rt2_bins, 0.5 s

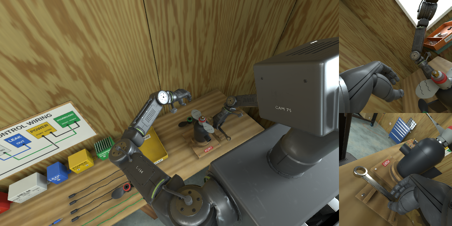R 466 -253 49, 0 0 -100, 0 100 0, 14, tips 12 26 104, 20 52 106, 5 52 105, -8 34 51, -18 33 46. L 555 -67 324, 6 -37 -93, -16 91 -38, 20, tips 13 -23 105, 18 -56 105, 3 -56 105, -10 -56 102, -24 -58 92. Base. Camera 32 244 976, 60 -23 -77, -47 -88 -10

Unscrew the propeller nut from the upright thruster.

0 118 126 210 128 128 128 254 128 128 128 128 128 128 128 128 128 128 128 126 128 128 126 128 128 128 128 128 128 189 128 128 128 128 128 128 128 128 128 128 128 128 128 128 128 128 128 128
